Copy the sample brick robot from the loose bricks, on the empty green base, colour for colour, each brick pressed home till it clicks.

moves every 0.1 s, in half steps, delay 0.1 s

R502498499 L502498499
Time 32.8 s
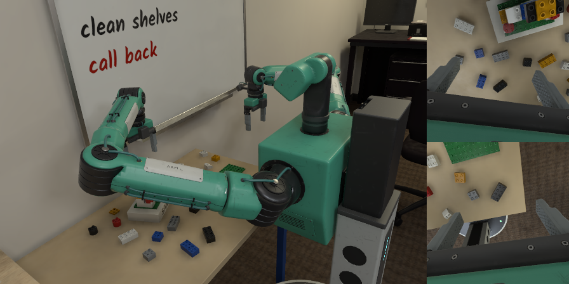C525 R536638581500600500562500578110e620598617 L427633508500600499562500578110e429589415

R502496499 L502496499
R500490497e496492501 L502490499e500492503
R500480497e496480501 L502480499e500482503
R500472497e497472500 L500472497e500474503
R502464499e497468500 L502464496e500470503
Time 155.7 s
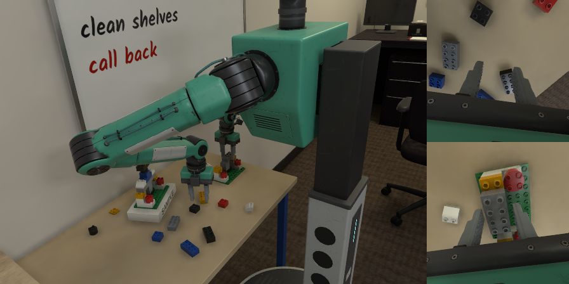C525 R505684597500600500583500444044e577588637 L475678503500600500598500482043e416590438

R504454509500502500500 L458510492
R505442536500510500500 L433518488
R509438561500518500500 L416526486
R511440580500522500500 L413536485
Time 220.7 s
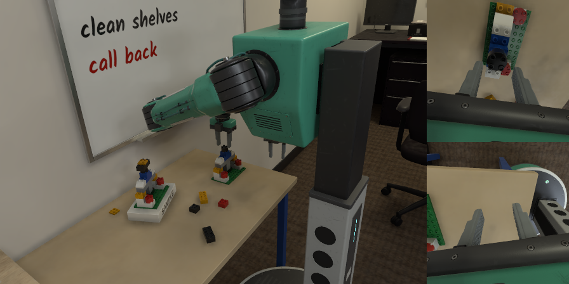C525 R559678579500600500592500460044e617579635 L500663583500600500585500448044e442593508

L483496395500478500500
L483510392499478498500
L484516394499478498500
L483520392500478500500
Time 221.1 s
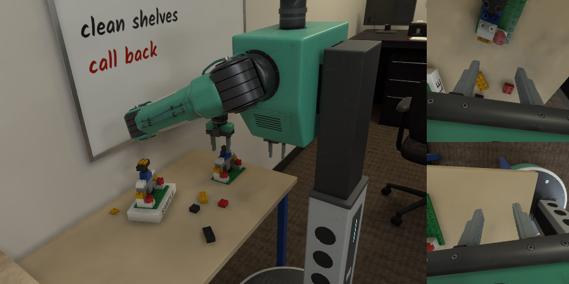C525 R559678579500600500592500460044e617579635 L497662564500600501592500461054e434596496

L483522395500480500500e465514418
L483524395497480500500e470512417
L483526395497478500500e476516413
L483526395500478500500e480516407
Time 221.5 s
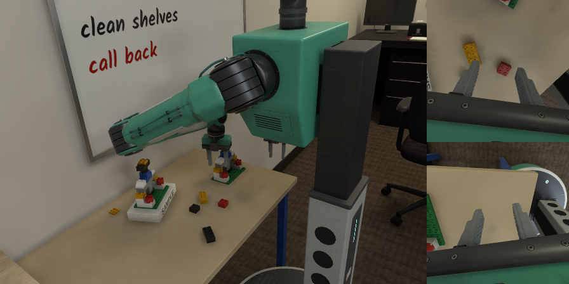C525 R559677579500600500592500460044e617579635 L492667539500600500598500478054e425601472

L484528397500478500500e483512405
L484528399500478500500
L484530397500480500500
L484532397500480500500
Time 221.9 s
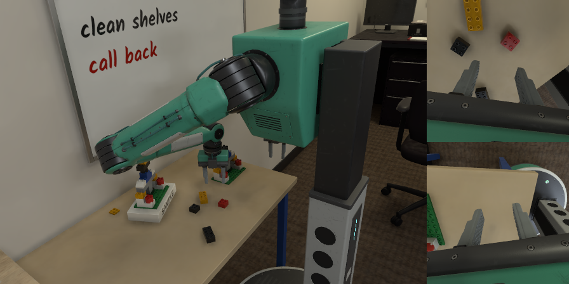C525 R559677579500600500592500460044e617579635 L489673520500600500600500493054e423603456

L484534399500478500500
L482534401500478500500e504492396
L483536402500478500500e508486401
L486540413500480500500
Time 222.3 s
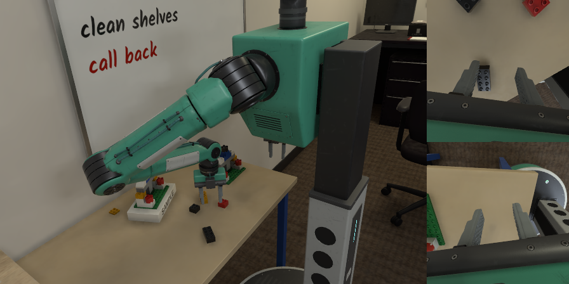C525 R559678579500600500592500460044e617579635 L485681495500600501599500511054e423602427

L489540423500480500500
L492536446500482500500
L495528471500486500500
L499516488
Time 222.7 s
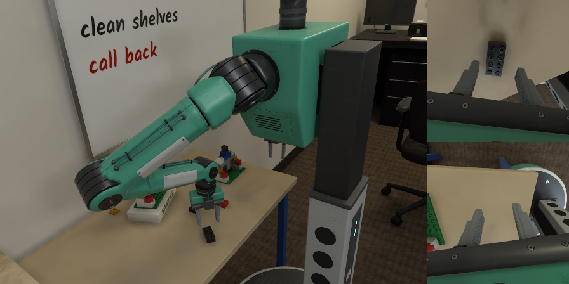C525 R559677578500600500592500460044e617579635 L483689482500600501597500524054e426601415

hold
hold
hold
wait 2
L501500502
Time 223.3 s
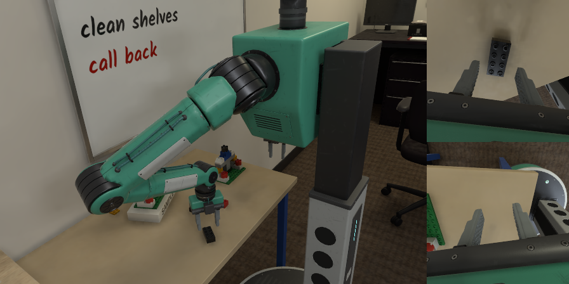C525 R559677579500600500592500460044e617579635 L482691480500600500596500526054e427601414

hold
L502500499
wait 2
L500518500500498500500
L500536500
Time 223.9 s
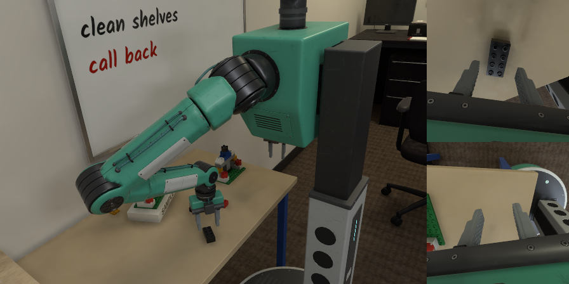C525 R559678579500600500592500460044e617579635 L483691481500600500596500526054e427602414

L500540500
L500538500e504512515
L500528500
L500516500
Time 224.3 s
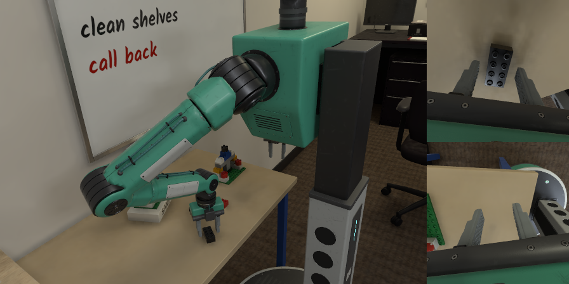C525 R559677579500600500592500460044e617579635 L482699481500600500596500527054e428605416

hold
hold
L502498499500500500460
L500500500500500500460
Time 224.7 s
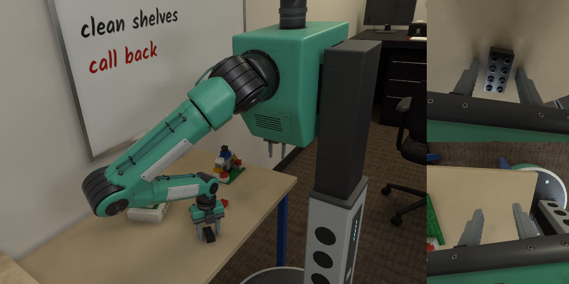C525 R559678579500600500592500460044e617579635 L482701481500600500596500527054e429606417

L500500500500500500460
L500498500500500500490
L500498497500500500490
L500500497500500500490
L502500499
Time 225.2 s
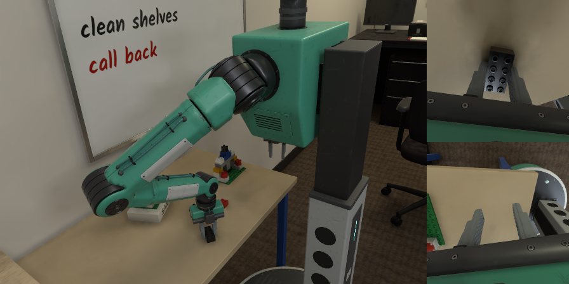C525 R559678579500600500592500460044e617579635 L482701481500600500596500527031e429606417

hold
hold
hold
hold
L502478506
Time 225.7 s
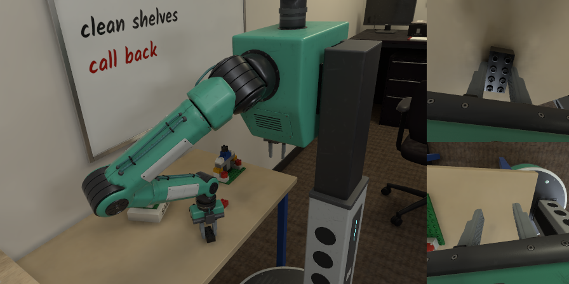C525 R559678579500600500592500460044e617579635 L482701481500600500596500527031e429606417

L505458516500502500500
L508450544500510500500
L515452569500518500500
L517452588498520501500e483508593
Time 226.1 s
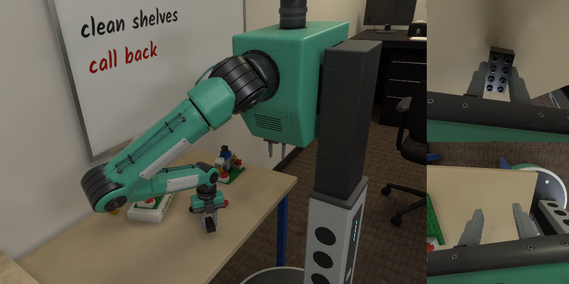C525 R559677578500600500592500460044e617579635 L483693488500600500597500522031e427605420

L517454595498520501500e484506605
L518456597500522500500e490502606
L520458595500522500500e496500604
L520460598500522500500e502496604
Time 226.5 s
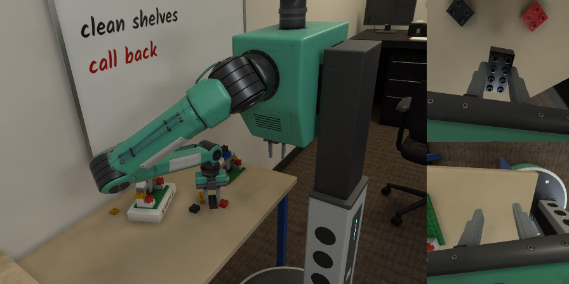C525 R558678579500600500592500460044e617579635 L487683509500600500600500506031e424606441

L520462598502522499500e506492604
L518462599503522500500e509488601
L518464599501522502500e514484600
L518464599500520500500
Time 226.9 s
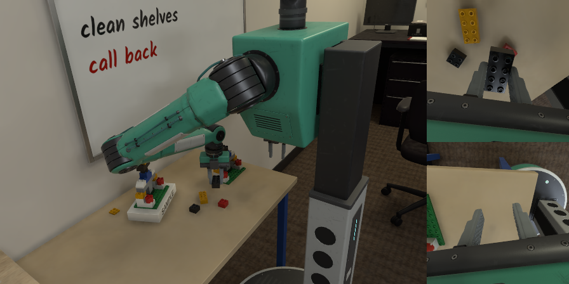C525 R559678579500600500592500460044e617579635 L491676531500600500599500489031e425605464

L518464599500520500500
L517464598502522499500
L517464598502522499500
L520466598501522502500
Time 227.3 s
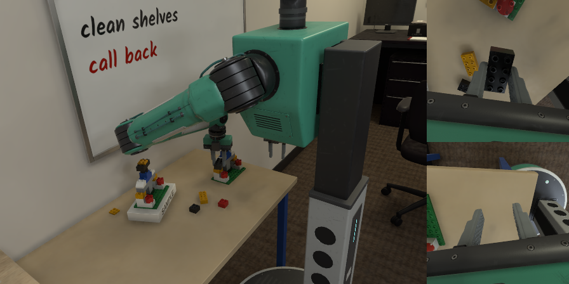C525 R559678579500600500592500460044e617579635 L495668553500600500596499474031e430601484

L520468598501522502500
L518470599502520499500
L518472599502520499500e547470578
L517482588503522500500
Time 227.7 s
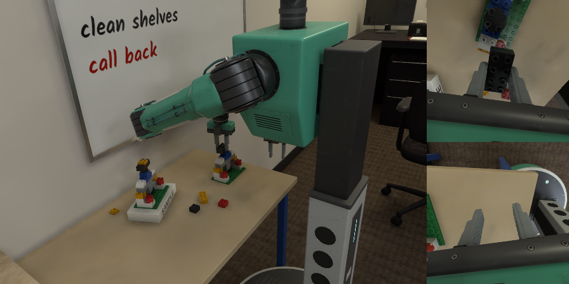C525 R559678579500600500592500460044e617579635 L499662576500600499591499459031e439596502

L513492573503522500500
L508508540501518502500
L503516513501514502500
L500514500
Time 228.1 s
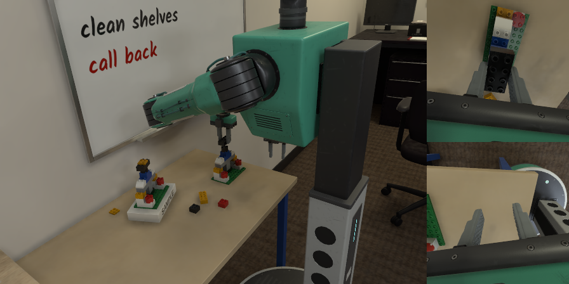C525 R559678579500600500592500460044e617579635 L502662589500600500584500445031e448592513

hold
hold
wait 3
L499498496
L498498494
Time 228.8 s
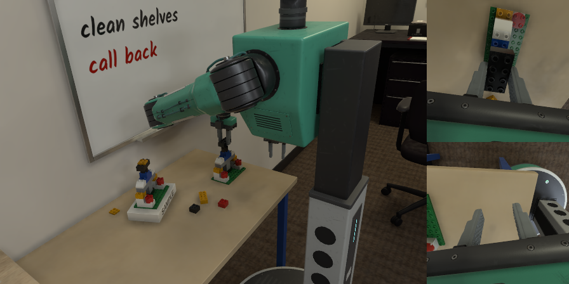C525 R559678579500600500592500460044e617579635 L501663589500600500583500444031e448593513

hold
hold
hold
L500502497
L500508497
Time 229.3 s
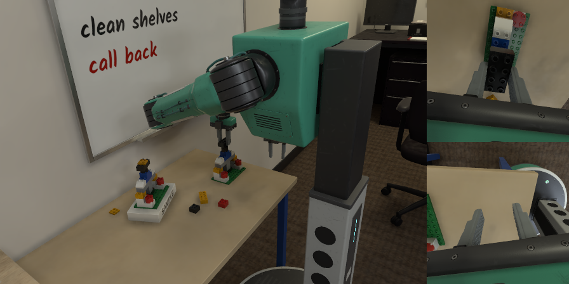C525 R559678579500600500592500460044e617579635 L501663589500600500583500444031e448593513

L500510497
L500506497
L500504497
L500504497
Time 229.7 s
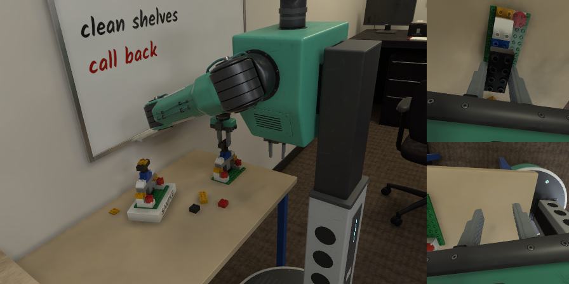C525 R559678579500600500592500460044e617579635 L501665589500600500583500444031e448594513

L500506497
L500512497
L499516496
L500518497
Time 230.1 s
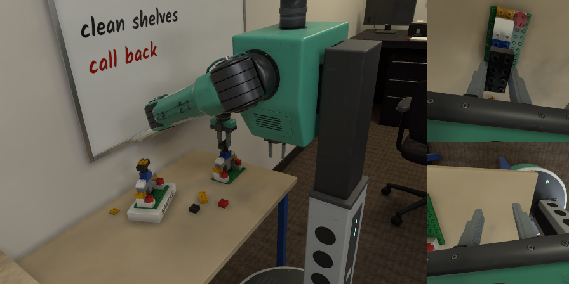C525 R559677579500600500592500460044e617579635 L501666589500600500583500444031e449595513

L500516497
hold
L499508496
L499500496
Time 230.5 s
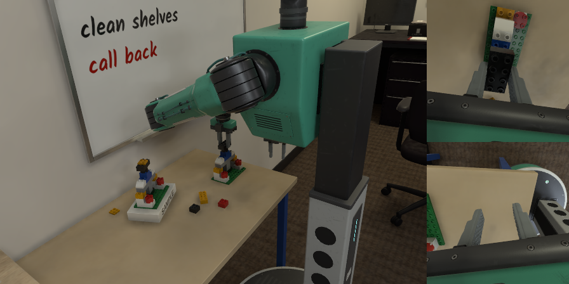C525 R559678579500600500592500460044e617579635 L501666589500600500583500444031e449595513

L499498496
hold
hold
hold
hold
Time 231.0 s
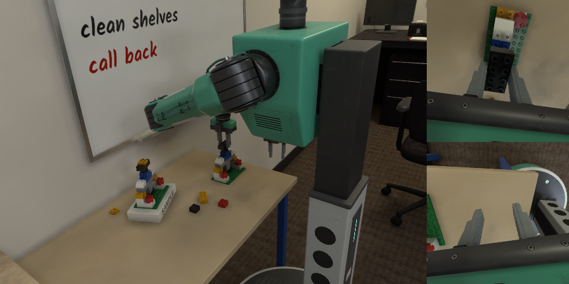C525 R559678579500600500592500460044e617579635 L501666589500600500583500444031e448595513

L500498497500502500513
hold
L500498497500500500500
hold
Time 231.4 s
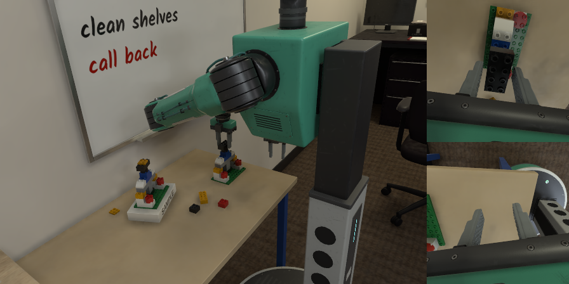C525 R559678579500600500592500460044e617579635 L501666589500600500583500443044e448595513

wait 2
L505478496
L503460490
L479456466e464476479
L453464438500498500510e439476453
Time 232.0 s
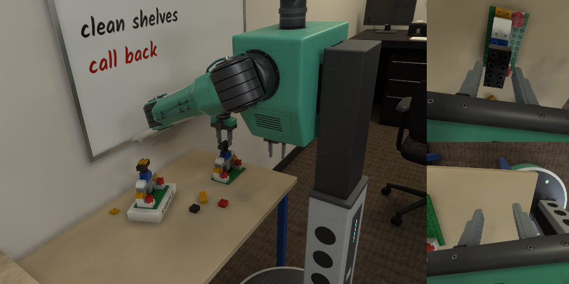C525 R559678579500600500592500460044e617579635 L501662588500600500583500444044e447593513

L436472423
L431476417
L430480415
L429482416
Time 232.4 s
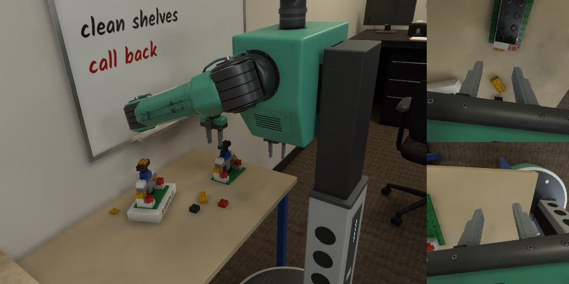C525 R558677579500600500592500460044e617579635 L487655571500600501583500444044e430588494

L429484416
L426484416e450476408
L426486416e456474406
L427488417500498500500e462474403
